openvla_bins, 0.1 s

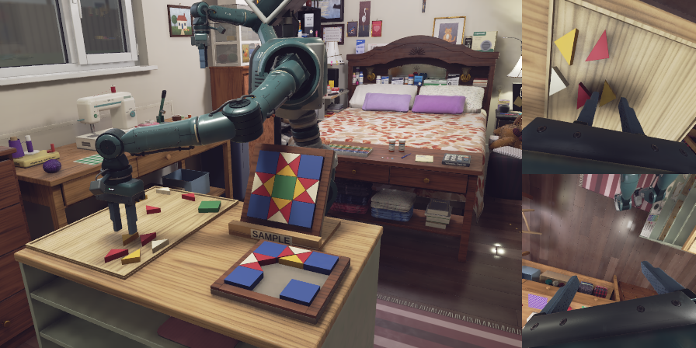R -235 -451 1679, 3 95 31, 4 31 -95, 110. L -331 129 989, 3 95 31, -91 -10 40, 36. Base. Camera 461, -3 -95 -31

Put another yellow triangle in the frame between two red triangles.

128 128 128 128 128 128 255 128 130 129 128 128 128 84 128 128 128
